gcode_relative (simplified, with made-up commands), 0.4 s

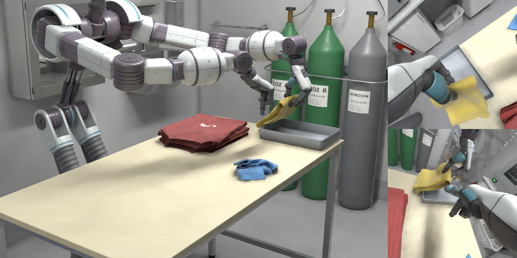R 811 218 168, 1 0 -100, 51 86 0, 0, tips 81 107 104, 24 70 156, 8 54 93. L 836 452 162, -43 0 -90, -90 1 43, 7, tips 18 -37 154, 29 -65 155, 6 -64 156. Base. Camera 1875 -1728 764, -56 78 -29, 81 58 0

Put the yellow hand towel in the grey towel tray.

T1 M100 (thumb) 0.5 1.0 0.0
T1 M100 (index) 1.0 0.0 1.0
T2 G91 G1 X19.6 Y0.1 Z-25.5 A0.2 B2.4 C0.0 S0.0
